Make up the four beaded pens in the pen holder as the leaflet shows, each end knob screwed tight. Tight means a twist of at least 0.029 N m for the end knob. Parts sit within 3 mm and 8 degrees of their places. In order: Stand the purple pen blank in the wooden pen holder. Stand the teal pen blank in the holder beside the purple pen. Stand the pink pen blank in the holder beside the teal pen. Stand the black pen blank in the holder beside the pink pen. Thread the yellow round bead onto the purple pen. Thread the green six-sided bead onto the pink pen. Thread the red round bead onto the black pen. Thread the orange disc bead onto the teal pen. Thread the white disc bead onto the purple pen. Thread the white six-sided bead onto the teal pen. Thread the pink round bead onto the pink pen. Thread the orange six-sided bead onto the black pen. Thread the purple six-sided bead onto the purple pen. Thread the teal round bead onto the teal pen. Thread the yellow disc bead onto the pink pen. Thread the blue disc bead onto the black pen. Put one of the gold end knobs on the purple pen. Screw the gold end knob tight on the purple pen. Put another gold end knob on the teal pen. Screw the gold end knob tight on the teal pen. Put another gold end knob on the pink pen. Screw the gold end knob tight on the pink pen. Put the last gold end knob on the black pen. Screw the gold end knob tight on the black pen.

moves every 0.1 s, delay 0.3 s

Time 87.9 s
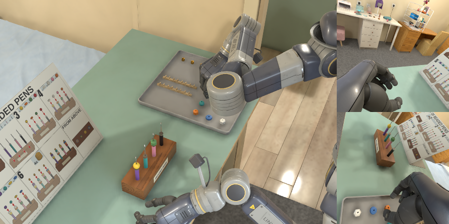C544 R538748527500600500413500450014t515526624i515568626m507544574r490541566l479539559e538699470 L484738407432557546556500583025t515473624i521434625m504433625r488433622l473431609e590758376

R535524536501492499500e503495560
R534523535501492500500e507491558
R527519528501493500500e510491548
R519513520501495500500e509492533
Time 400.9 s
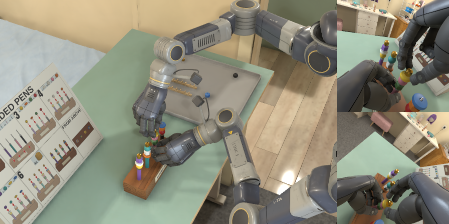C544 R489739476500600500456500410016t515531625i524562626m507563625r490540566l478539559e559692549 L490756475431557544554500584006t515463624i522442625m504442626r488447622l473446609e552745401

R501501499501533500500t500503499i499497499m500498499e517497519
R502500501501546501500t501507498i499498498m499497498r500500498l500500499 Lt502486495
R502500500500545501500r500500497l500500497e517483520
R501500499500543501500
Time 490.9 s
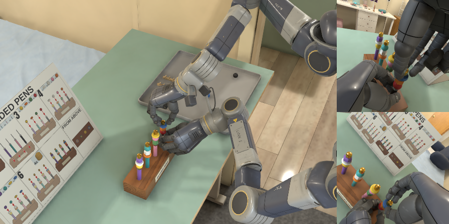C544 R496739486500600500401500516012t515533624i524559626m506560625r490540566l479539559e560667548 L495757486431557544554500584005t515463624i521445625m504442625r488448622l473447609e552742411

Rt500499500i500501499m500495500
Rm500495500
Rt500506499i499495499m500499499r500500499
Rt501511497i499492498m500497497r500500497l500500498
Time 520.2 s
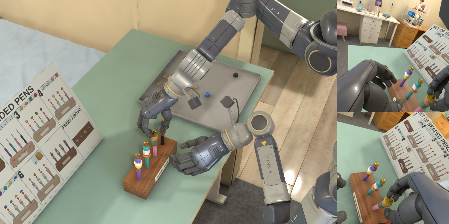C544 R491739475500600500403500477020t515529624i524564625m506565626r490540566l478539559e557674548 L507739455431557544554500584035t515478624i521428625m504429626r488428622l472426609e570755393

hold
R501500499
R500495498
R499490498
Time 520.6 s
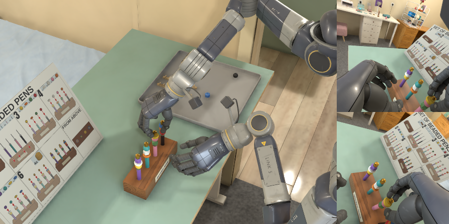C544 R491739475500600500403500477020t515529624i524564625m506565626r490540566l478539559e557674548 L507739455431557544554500584035t515478624i521428625m504429626r488428622l472426609e570755393

R499488500501503501500
R501489501501507501500
R502493502500512500500
R503497503500516500500
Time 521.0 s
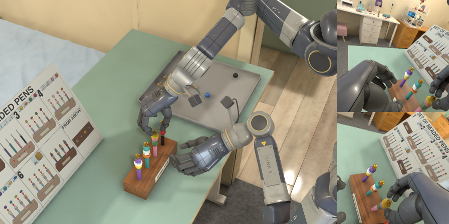C544 R490736475500600500403500477020t515529624i524564625m506565626r490540566l478539559e557672548 L507739455431557544554500584035t515478624i521428625m504429626r488428622l472426609e570755392

R503500503500518500500e494492492
R503501504500518500500
R503500504500518500500
R503500504501518500500
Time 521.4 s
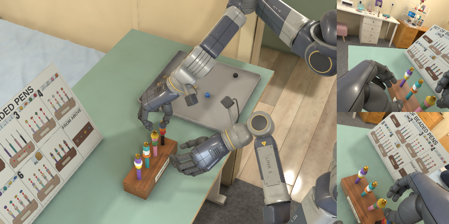C544 R491734477500600500400500497020t515529624i524564625m506565626r490540566l478539559e556670546 L507739455431557544554500584035t515478624i521428625m504429626r488428622l472426609e570755392

R503500503501518500500e491494488
R503500504500519500500
R504500504500519500500
R504501504500518500500
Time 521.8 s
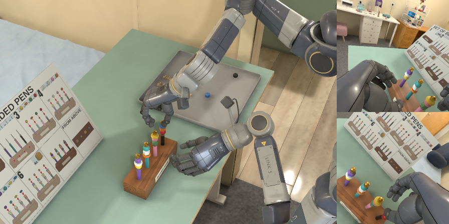C544 R492734479500600500403500524020t515529624i524564625m506565626r490540566l478539559e553668542 L507739455431557544554500584035t515478624i521428625m504429626r488428622l472426609e569755393

R503500504500518499500e492496488
R503500504500518499500
R503500504501518500500
R503500504501519500500
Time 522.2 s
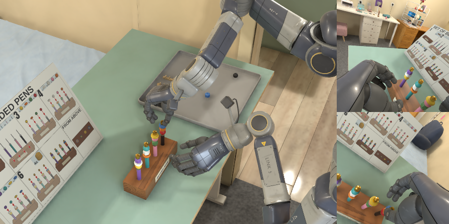C544 R493733481500600500414500551020t515529624i524564625m506565626r490540566l478539559e550667538 L507739455431557544554500584035t515478624i521428625m504429626r488428622l472426609e569755393

R503500503500519500500
R503500504500518500500
R503500504501517500500e494500490
R504500504501517500500e494499489
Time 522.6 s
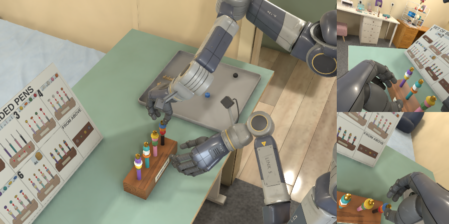C544 R494733483500600500432500573020t515529624i524564625m506565626r490540566l478539559e546667533 L507739455431557544554500584035t515478624i521428625m504429626r488428622l472426609e570755393

R503500503500514500500
R502501501500509500500
R501500500500505500500
hold
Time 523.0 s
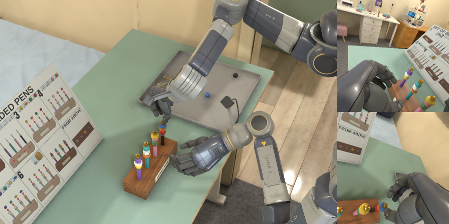C544 R495733485500600500453500588020t515529624i524564625m506565626r490540566l478539559e543668528 L507739455431557544554500584035t515478624i521428625m504429626r488428622l472426609e570755393

hold
hold
R501506502
R501512504
R501514503
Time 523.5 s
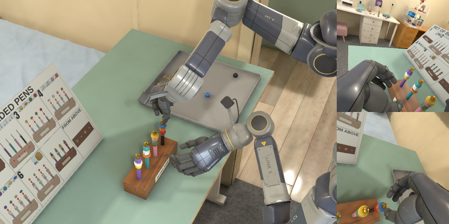C544 R495733485500600500459500591020t515529624i524564625m506565626r490540566l478539559e543668527 L507739455431557544554500584035t515478624i521428625m504429626r488428622l472426609e570755393

R501513501
R501510500
R501507499
R500503501
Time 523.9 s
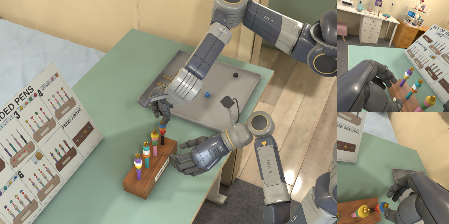C544 R495737486500600500458500591020t515529624i524564625m506565626r490540566l478539559e543671528 L507739455431557544554500584035t515478624i521428625m504429626r488428622l472426609e570755393

R499501504
R499500506
R500500505e503495504
R500500502
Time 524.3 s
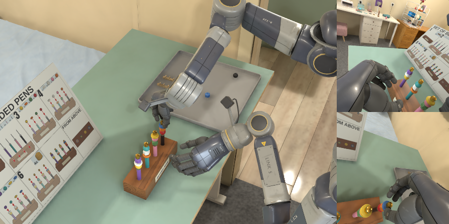C544 R495740486500600500458500591020t515529624i524564625m506565626r490540566l478539559e542672528 L507739455431557544554500584035t515478624i521428625m504429626r488428622l472426609e570755393

hold
R502501497
R503501494
R504501493
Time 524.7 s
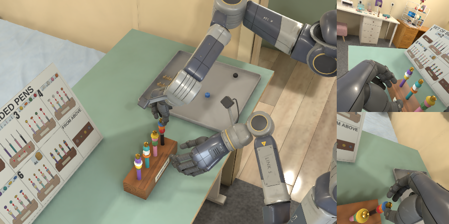C544 R494740489500600500458500591020t515529624i524564625m506565626r490540566l478539559e543671529 L507739455431557544554500584035t515478624i521428625m504429626r488428622l472426609e570755393

R504500493
R503500495
R502500497
R502501497
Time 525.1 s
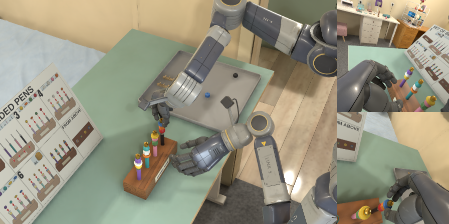C544 R495740487500600500458500591020t515529624i524564625m506565626r490540566l478539559e542672528 L507739455431557544554500584035t515478624i521428625m504429626r488428622l472426609e570755393

R502501497
hold
R501500498
hold
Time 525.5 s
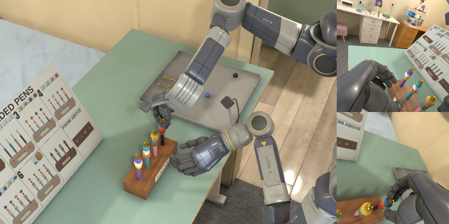C544 R495740485500600500458500591020t515529624i524564625m506565626r490540566l478539559e542672527 L507739455431557544554500584035t515478624i521428625m504429626r488428622l472426609e570755393

hold
hold
hold
R501496501
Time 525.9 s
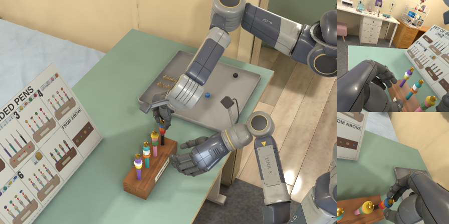C544 R495740485500600500458500591020t515529624i524564625m506565626r490540566l478539559e542672527 L507739455431557544554500584035t515478624i521428625m504429626r488428622l472426609e570755393

R501490502
R500486502
R500485502
R501490501
R501497500
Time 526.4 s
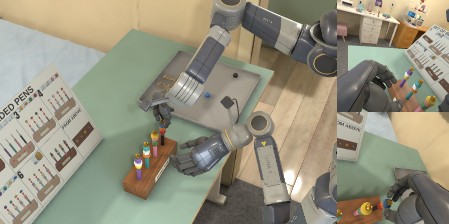C544 R495738485500600500458500591020t515529624i524564625m506565626r490540566l478539559e542671527 L507739455431557544554500584035t515478624i521428625m504429626r488428622l472426609e570755393

hold
hold
R503491498t500495500i500505500m500505500e502490499
R504482496500498500500
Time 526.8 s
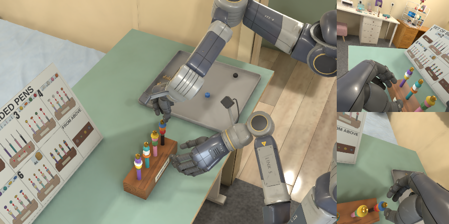C544 R495733486500600500458500591020t515529624i524564625m506565626r490540566l478539559e543669528 L507739455431557544554500584035t515478624i521428625m504429626r488428622l472426609e570755393

R506483495500492500500
R508489495500486500500
R509492494500482501500
R509493493500481500500
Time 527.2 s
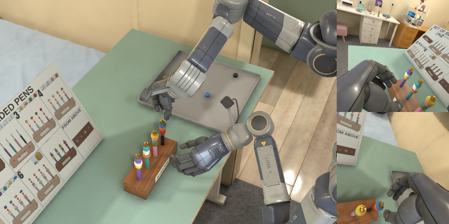C544 R496728485500600500456500590029t515525624i524568625m506569626r490540566l478539559e544666528 L507739455431557544554500584035t515478624i521428625m504429626r488428622l472426609e570755393

R509492492500481500500e510491511
R510492492500482500500e510491510
R511492491500482500500e510494511
R511492491500482500500
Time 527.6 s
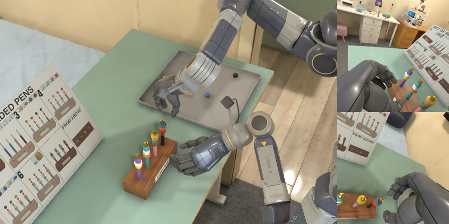C544 R499724482500600500434500575030t515524624i524569625m506570626r490540566l478539559e547663532 L507739455431557544554500584035t515478624i521428625m504429626r488428622l472426609e570755393

R510493492500482500500e508504513
R510493493499483500500e507511514
R508495494499487500500e505510510
R505497495500491500500
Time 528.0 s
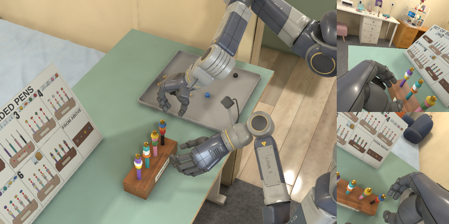C544 R504721479500600501416500554030t515524624i524569625m506570626r490540566l478539559e551660537 L507739455431557544554500584035t515478624i521428625m504429626r488428622l472426609e569755393

R503499497500495500500
hold
R501500499
hold
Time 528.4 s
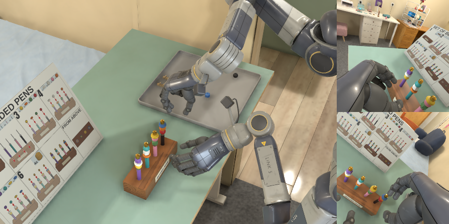C544 R506718476500600500407500538030t515524624i524569625m506570626r490540566l478539559e554664541 L507739455431557544554500584035t515478624i521428625m504429626r488428622l472426609e570755392

hold
hold
hold
hold
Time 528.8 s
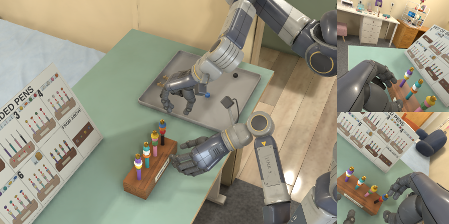C544 R506718476500600500407500537030t515524624i524569625m506570626r490540566l478539559e554664542 L507739455431557544554500584035t515478624i521428625m504429626r488428622l472426609e570755393

hold
hold
hold
hold
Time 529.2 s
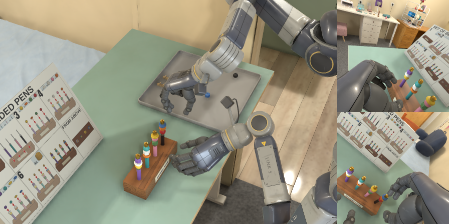C544 R506718476500600500407500537030t515524624i524569625m506570626r490540566l478539559e554664542 L507739455431557544554500584035t515478624i521428625m504429626r488428622l472426609e570755393

done
